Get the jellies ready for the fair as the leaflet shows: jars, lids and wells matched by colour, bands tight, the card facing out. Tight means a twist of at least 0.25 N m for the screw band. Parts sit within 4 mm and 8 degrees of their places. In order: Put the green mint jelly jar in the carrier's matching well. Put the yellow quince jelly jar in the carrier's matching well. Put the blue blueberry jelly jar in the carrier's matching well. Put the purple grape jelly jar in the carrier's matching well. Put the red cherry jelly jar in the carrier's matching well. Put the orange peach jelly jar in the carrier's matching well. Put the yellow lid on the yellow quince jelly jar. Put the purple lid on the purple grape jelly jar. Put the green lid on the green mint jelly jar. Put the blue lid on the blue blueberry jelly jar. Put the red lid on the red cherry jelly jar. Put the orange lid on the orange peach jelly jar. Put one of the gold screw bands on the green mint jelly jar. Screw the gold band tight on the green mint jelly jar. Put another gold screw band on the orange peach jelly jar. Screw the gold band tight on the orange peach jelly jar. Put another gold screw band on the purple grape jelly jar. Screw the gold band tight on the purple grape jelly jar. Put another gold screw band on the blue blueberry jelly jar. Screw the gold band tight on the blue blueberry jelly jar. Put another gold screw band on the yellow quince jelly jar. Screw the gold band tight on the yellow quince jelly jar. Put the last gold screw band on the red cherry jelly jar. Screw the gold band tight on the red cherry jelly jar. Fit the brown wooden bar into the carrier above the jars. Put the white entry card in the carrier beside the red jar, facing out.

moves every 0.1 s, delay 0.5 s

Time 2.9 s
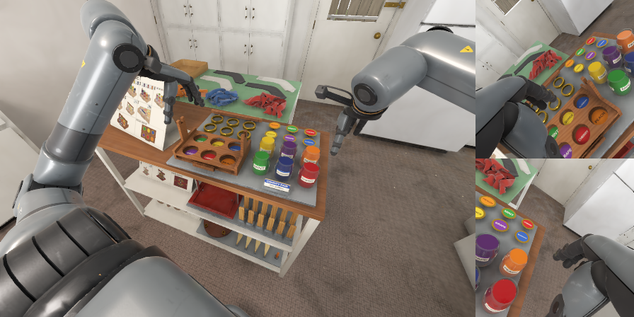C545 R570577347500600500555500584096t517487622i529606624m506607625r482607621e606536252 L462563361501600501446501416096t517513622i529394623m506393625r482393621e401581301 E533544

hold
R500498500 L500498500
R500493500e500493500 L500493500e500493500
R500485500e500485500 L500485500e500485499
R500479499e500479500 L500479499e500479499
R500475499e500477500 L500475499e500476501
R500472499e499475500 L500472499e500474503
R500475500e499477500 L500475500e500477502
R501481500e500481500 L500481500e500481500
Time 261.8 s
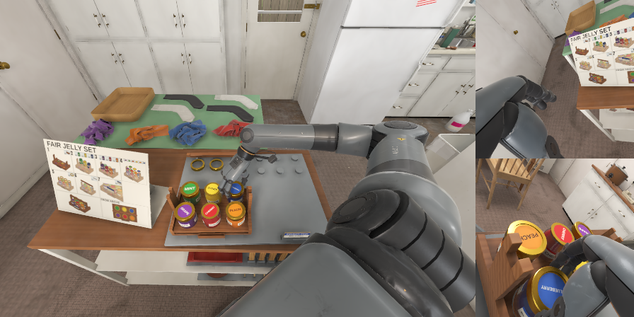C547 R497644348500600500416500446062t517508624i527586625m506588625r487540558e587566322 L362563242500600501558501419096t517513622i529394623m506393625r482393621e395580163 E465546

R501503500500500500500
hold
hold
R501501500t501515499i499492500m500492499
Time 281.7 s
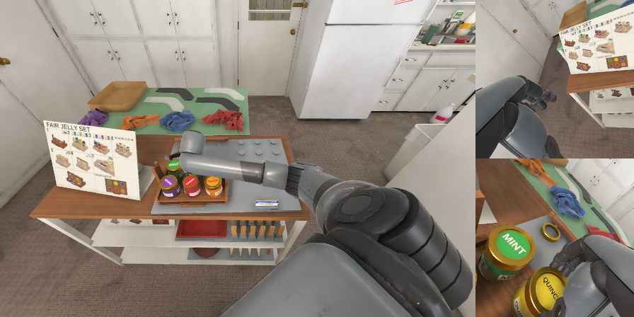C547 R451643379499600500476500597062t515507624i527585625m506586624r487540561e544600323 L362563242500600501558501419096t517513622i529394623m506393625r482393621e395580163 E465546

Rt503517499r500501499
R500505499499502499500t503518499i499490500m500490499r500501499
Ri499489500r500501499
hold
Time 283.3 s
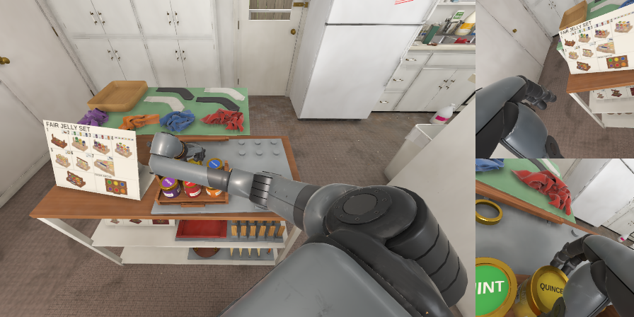C547 R451644379500600499543500590069t516504624i527590625m506590624r486543556e520602316 L362563242500600501558501419096t517513622i529394623m506393625r482393621e395580163 E465546

R500500500500455501500r500499505e529482512
R501499500499455501500r500500504
R501499501499458501500
R500499502499474501500r500500502
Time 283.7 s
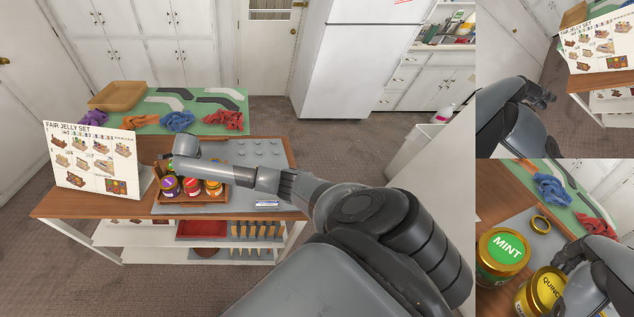C547 R451643378501600500476501597071t516503624i528591625m506590624r487542559e539602320 L362562242500600501558501419096t517513622i529394623m506393625r482393621e395580163 E465546

R499499501499491501500
hold
hold
hold
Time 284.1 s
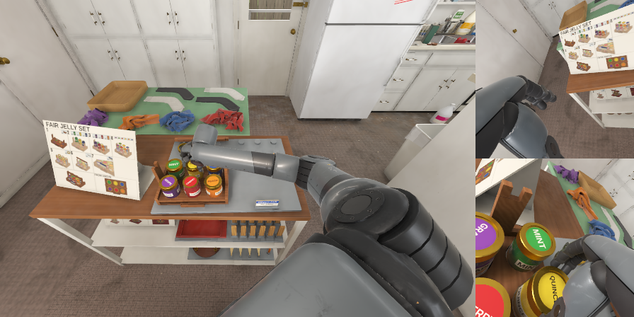C547 R451643378501600500420501560071t516503624i528591625m506590624r487540565e551595325 L362562242500600501558501419096t517513622i529394623m506393625r482393621e395580163 E465546

hold
R500499501t501505500i500495500m500495500
R500498500
R500498500500503500500t501500500i500495500m500495500
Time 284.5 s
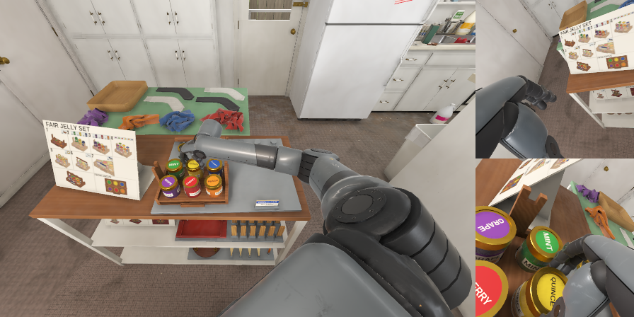C547 R451643378500600500412500547071t516503624i528590625m506590624r487540567e553592327 L362562242500600501558501419096t517513622i529394623m506393625r482393621e395580163 E465546

R500498500500506500500t500506500i500498500m500498500
R500501500500511500500t501519499i500493500m500493499r500500498
R500504500500516500500t502531497i499487500m500488498r500500497
R500506500501526499500t503533496i499486499m500486498r500500497
R500506500500540499500t503531496i499485499m500485498r500500497
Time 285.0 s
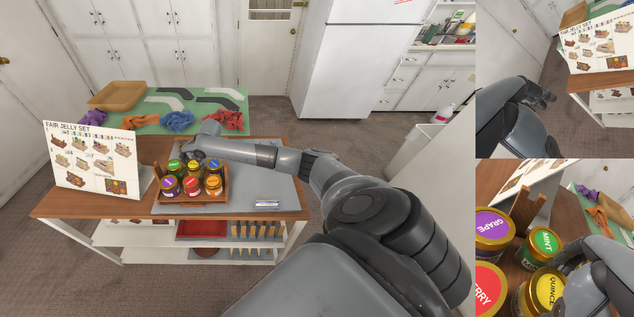C547 R451643378500600500412500547066t517505624i527587625m506587624r487540567e553591327 L362562242500600501558501419096t517513622i529394623m506393625r482393621e395580163 E465546

R500506500500549500500t503528497i499486499m500486498r500500497
R499506500500552499500t503526497i499487499m500487498r500500497
R500505500500552499500t503524497i499488499m500489498r500500497
R500505500500553499500t503523498i499489500m500490499r500500497
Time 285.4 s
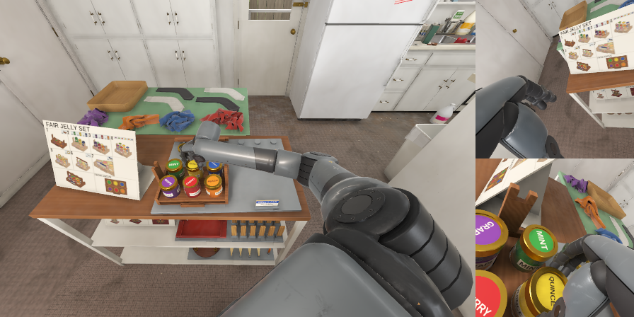C547 R451643379500600499420500561063t516506623i527586625m506585624r487540565e552594326 L362562242500600501558501419096t517513622i529394623m506393625r482393621e395580163 E465546

R500505499500553499500t503522499i499490500
R500505499500553498500t503520499i499491500m500492499r500501498
R500505498500541498500t503518499i499492499
R499505498500519498500i499491500r500501499
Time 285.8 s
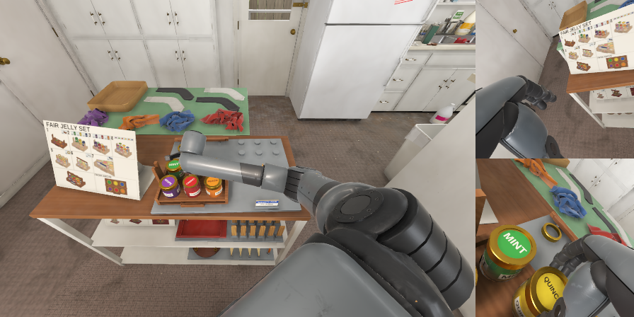C547 R451643379499600499475501597062t515507624i527585625m506585624r487540561e541602320 L362562242500600501558501419096t517513622i529394623m506393625r482393621e395580163 E465546

R500505499500505499500t503519499i499490500m500490499r500501499
Rt503518499r500501499
hold
R500501500t501509500i500495500m500495500
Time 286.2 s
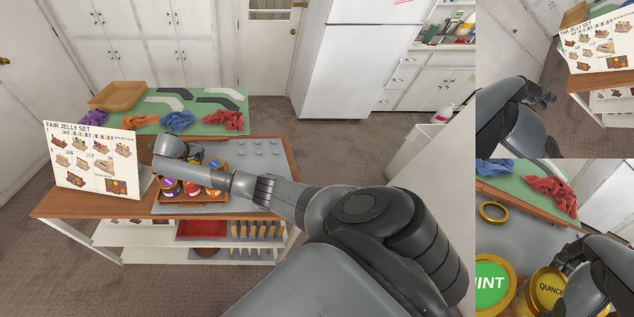C547 R451644379499600500552501586063t516507623i527586625m506585624r487541558e519603315 L362562242500600501558501419096t517513622i529394623m506393625r482393621e395580163 E465546

R500501500499499500500t499500500i500501500m500501500r500499501
R500502500499496500500t499499500
R500500499500493500500t499499500i500501500m500502500
R500499500500484500500t500498500i500502500m500502500
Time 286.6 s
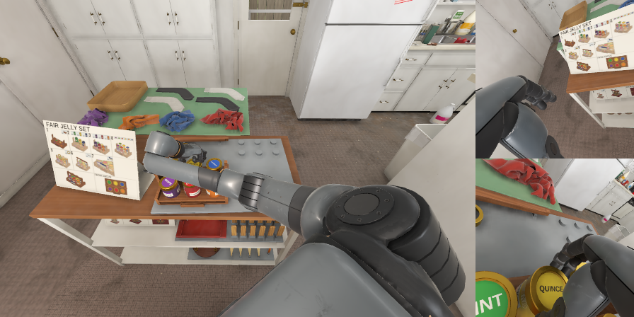C547 R451644379499600501566500575063t517507623i527586625m506586624r487542557e513601314 L362562242500600501558501419096t517513622i529394623m506393625r482393621e395580163 E465546

R499499500500469500500t500497500i500502500m500503500
R500500500500458500500i500502500
R501500500499456500500i500501500e546503509
R501500501499456500500i500499500r500500502
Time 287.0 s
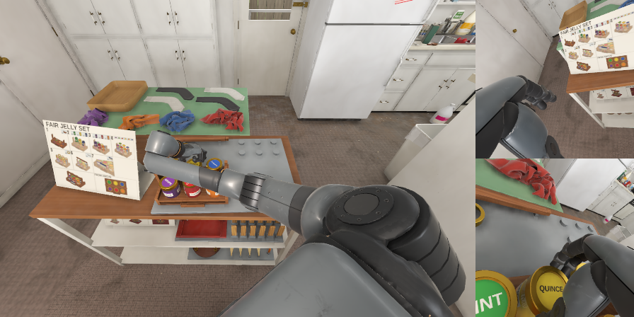C547 R451644379499600500564501577066t517506623i527588625m506588624r487541557e514601314 L362562242500600501558501419096t517513622i529394623m506393625r482393621e395580163 E465546

R501500501499456501500i500499500r500499505
R500500500500455501500m500499500r500499506
R500499500500455501500r500499506
R500500501499455501500r500500504
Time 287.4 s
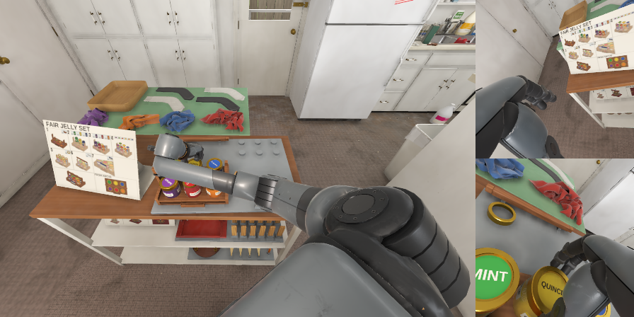C547 R451643378500600500527500596071t517503623i528590625m506591624r487541557e526605315 L362562242500600501558501419096t517513622i529394623m506393625r482393621e395580163 E465546

R500499501499456501500e519477516
R500498501500466501500r500500501
R501499502500484501500r500500501
R500499501499496501500
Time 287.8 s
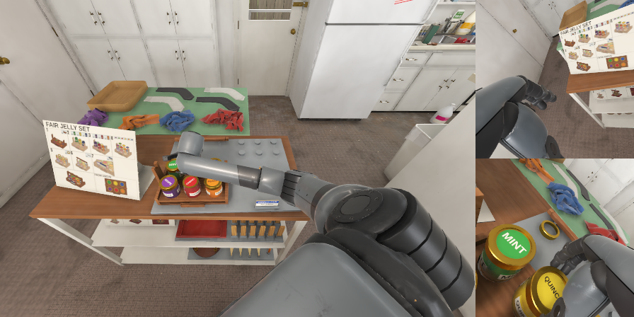C547 R451644378501600500462500592071t516503623i528590625m506591624r487540562e543603319 L362562242500600501558501419096t517513622i529394623m506393625r482393621e395580163 E465546

R500499500
hold
hold
hold
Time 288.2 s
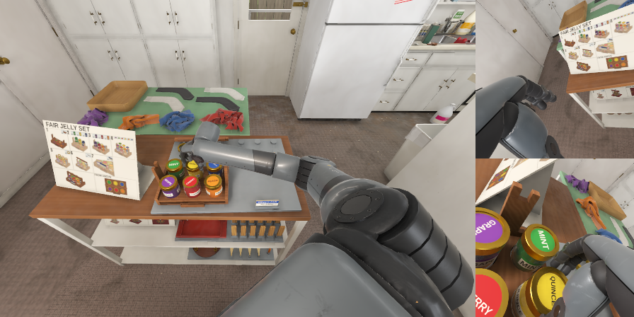C547 R451643378501600501415500553071t516503623i528590625m506590624r487540566e551595325 L362562242500600501558501419096t517513622i529394623m506393625r482393621e395580163 E465546

R501501500
hold
hold
hold
Rt500506500i499494500m500494500
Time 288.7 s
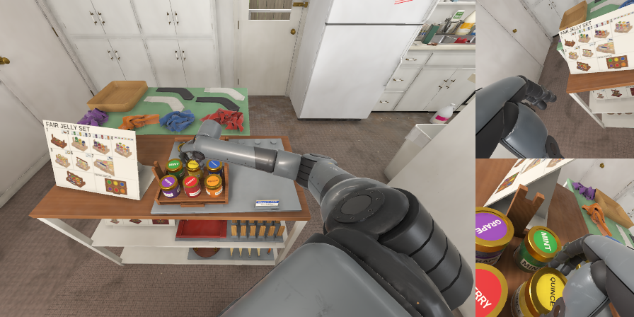C547 R451643378500600500414500550071t516503623i528590625m506590624r487540567e552594325 L362562242500600501558501419096t517513622i529394623m506393625r482393621e395580163 E465546

R500498500t500512500i499489500m500489500
R500498500500503500500t501508500i500497500m500497500r500500499
R500500500500506500500t501519499i500493500m500493499r500500497
R500504499500511500500t502531496i499488499m500487497
R500510500500516500500t502533495i499486499m500486497r500500497
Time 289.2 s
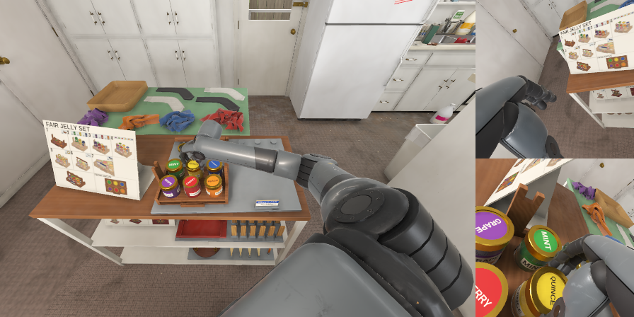C547 R451643378500600500414500550071t516503623i528590625m506590624r487540567e552594325 L362562242500600501558501419096t517513622i529394623m506393625r482393621e395580163 E465546

R500514500500524499500t503534495i499483499m500483497r500500497
R501514500500534499500r500500497
R501514500499542499500r500500497
R501514500499545499500t504534494r500500497
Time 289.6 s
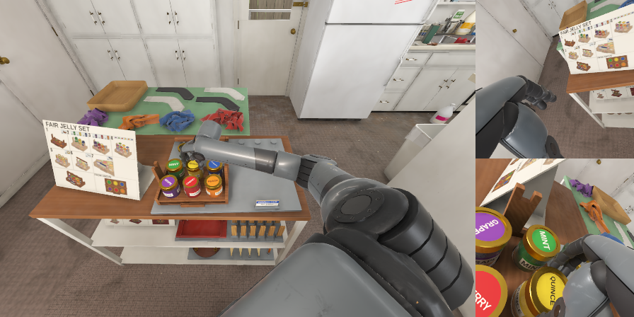C547 R451643378500600500416500554064t516506623i527586625m506586625r487540565e552595325 L362562242500600501558501419096t517513622i529394623m506393625r482393621e395580163 E465546

R501514500500545499500
R502514500500545499500r500501498
R502513499499541498500
R501513499499537498500
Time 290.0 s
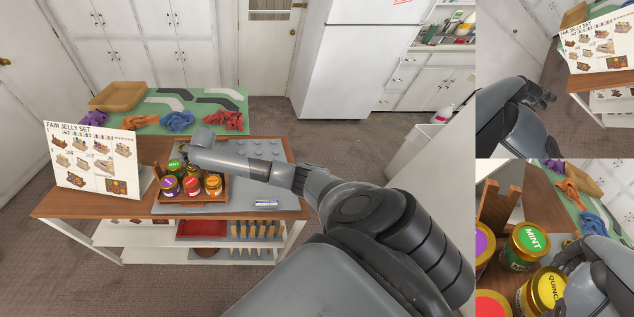C547 R450644379499600500440499580062t515508623i527585625m506586624r487540561e547601322 L361562242499600501558501419096t517513622i529394623m506393625r482393621e394580164 E465546

R501514499499534499500r500501499
R502514499499534499500
R503513498498526498500
R502513498498513499500
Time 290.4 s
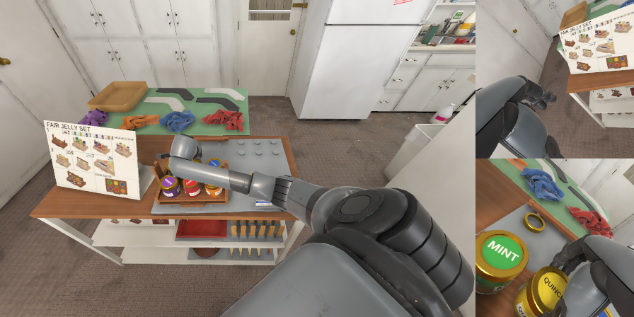C547 R451644380498600501503499600061t514508623i527585625m506586624r487541558e533606316 L362562242500600501558501419096t517513622i529394623m506393625r482393621e395580164 E465546

hold
R500501501500500500500
hold
hold
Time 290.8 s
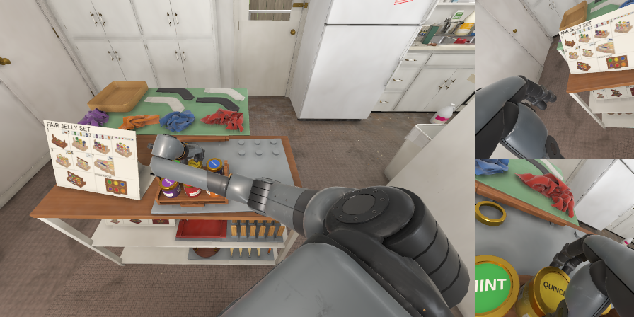C547 R451644380499600501552500585061t509509622i527585625m506587624r487542557e517604313 L362562242499600501558501419096t517513622i529394623m506393625r482393621e395580164 E465546

Rt505533495r500501499
hold
Rt504529496i499486499m500486498
Rt502512500i500494500m500494500
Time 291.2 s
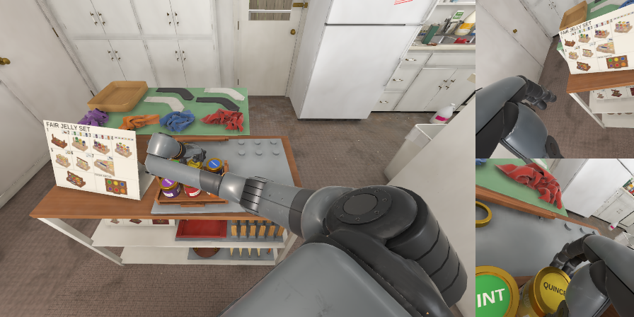C547 R451644379499600501559499580061t510509623i527585625m506587624r487542557e514603312 L362562242500600501558501419096t517513622i529394623m506393625r482393621e395580163 E465546

R500501501t501500500i500501500m500500501r500499501
Rt501499500m500501500
R500501501t501499500i500502500m500502500
R500500501t501499500i500502500m500502499
R500498501t501496500i500505500m500504500
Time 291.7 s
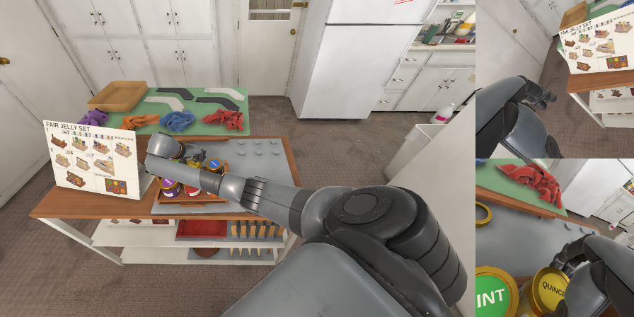C547 R451644379499600501560500580062t511508623i527585625m506587624r486543556e514603312 L362562242500600501558501419096t517513622i529394623m506393625r482393621e395580163 E465546

R500491500t504493500i500505500m500505500r500499504
R500481500500499500500t505496501i500502500m500503500r500498506
R500468501500490500500t504499501m500499500r500498506
R500457503500480500500t502502501r500499505
R500452507499472500500r500500504
R498450511499466500500e524489520
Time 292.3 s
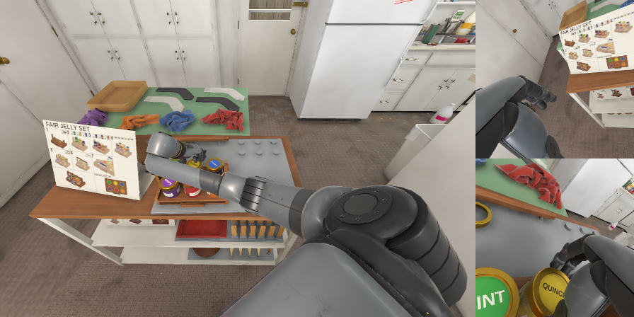C547 R451644379499600501560500580069t512504623i527589625m506590624r487542557e514603312 L362562242500600501558501419096t517513622i529394623m506393625r482393621e395580163 E465546

R496458520500464500500t500501500e521484521
R493467530500463500500e516480520
R492492534499463500500
R492520534500463500500
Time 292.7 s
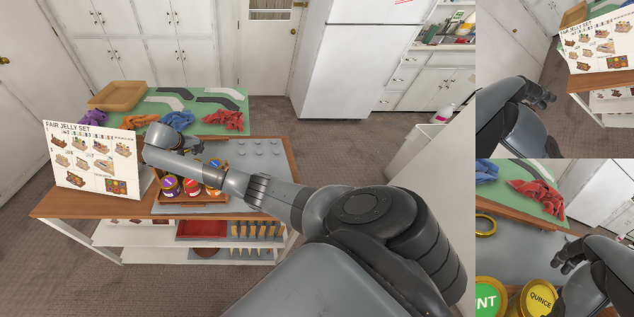C547 R451631380499600501547499588075t516500624i528591625m506592625r487540564e518602315 L362562242500600501558501419096t517513622i529394623m506393625r482393621e395580163 E465546

R495541525500463500500
R498550514500463501500
R500553506500464501500
R500551502500466501500
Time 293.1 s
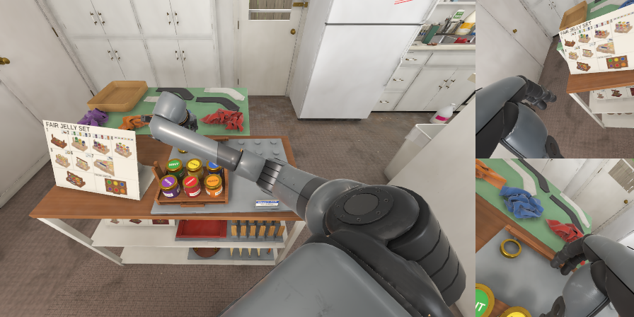C547 R449612388500600501496499600073t517502624i528591625m506591625r487540566e526596324 L362562242500600501558501419096t517513622i529394623m506393625r482393621e395580163 E465546

R501543501499472501500
R501532500499480501500
R500518499500489501500
R500507499
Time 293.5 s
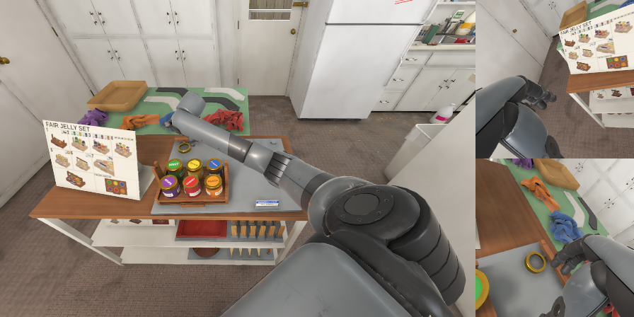C547 R446626399501600500443500582073t517502624i528591625m506591625r487540566e532594326 L362562242500600501558501419096t517513622i529394623m506393625r482393621e395580163 E465546

hold
R501500500500500500500
hold
hold
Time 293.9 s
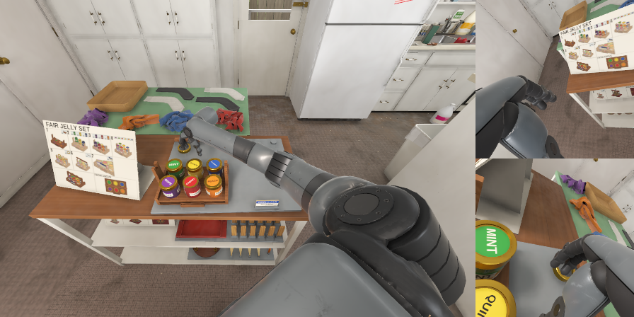C547 R446644399500600500414500551073t517502624i528591625m506591625r487540566e531593326 L362562242500600501558501419096t517513622i529394623m506393625r482393621e395580163 E465546

hold
B506500500
B519500500
B534500501
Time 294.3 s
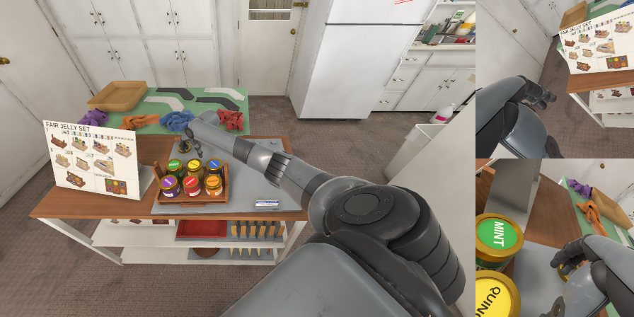C547 R446645399500600501412500548073t517502624i528591625m506591625r487540566e531594326 L362562242500600501558501419096t517513622i529394623m506393625r482393621e395580163 E465546

B546500501
B553500501
R498503502 B554500501
B550500501
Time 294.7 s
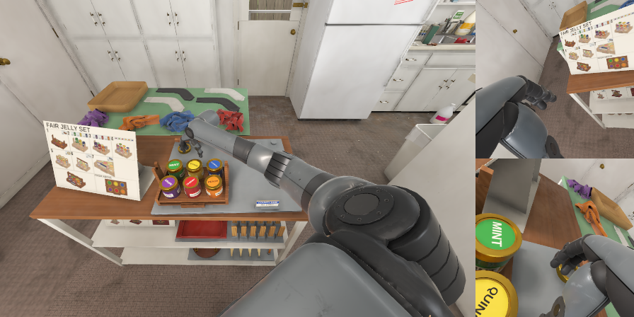C547 R446645400500600501412499548073t517502624i528591625m506591625r487540566e531594326 L361562242499600501558501419096t517513622i529394623m506393625r482393621e395580163 E465546

B539500500
B526500500
B511500500
hold
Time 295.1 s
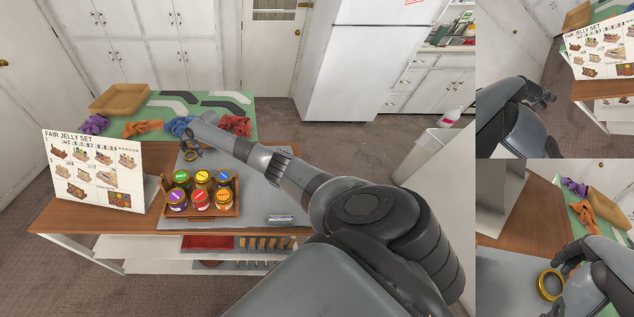C547 R446646399500600500412500548073t517502624i528591625m506591625r487540566e533594323 L362563242500600501558501419096t517513622i529394623m506393625r482393621e397580160 E465546

hold
hold
hold
hold
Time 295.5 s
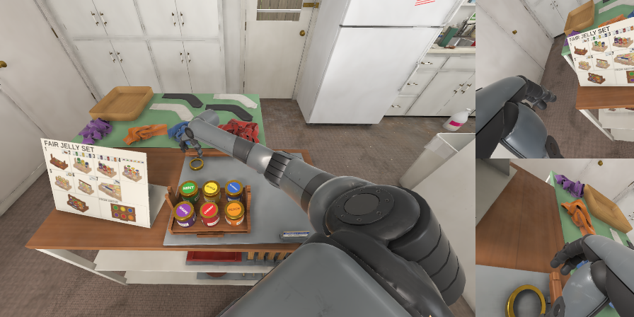C547 R446646399500600500412500548073t517502624i528591625m506591625r487540566e532593324 L362563241500600500558500418096t517513622i529394623m506393625r482393621e396580161 E465546

R500509500
R502515499
R503518498
R502517499
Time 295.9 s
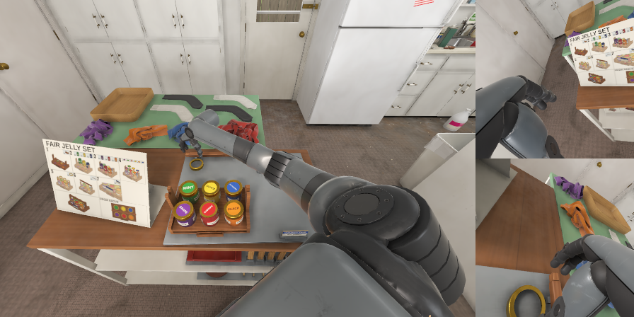C547 R446645400500600501412499548073t517502624i528591625m506591625r487540566e530594327 L361562242500600501558501419096t517513622i529394623m506393625r482393621e394580163 E465546

R501512500
hold
hold
hold
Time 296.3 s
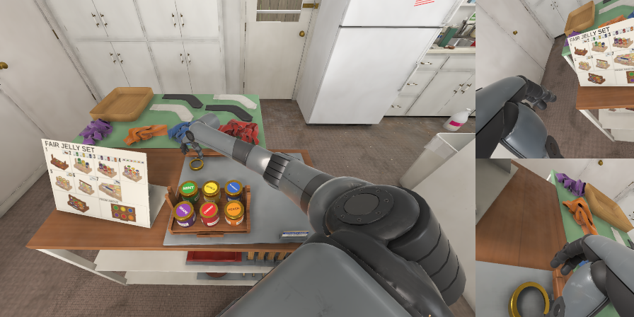C547 R446650399500600500412500548073t517502624i528591625m506591625r487540566e530594325 L362562242500600501558501419096t517513622i529394623m506393625r482393621e395580163 E465546

hold
R499500500
R499503500t500497500i500504500m500504500 L500500500
R501508500
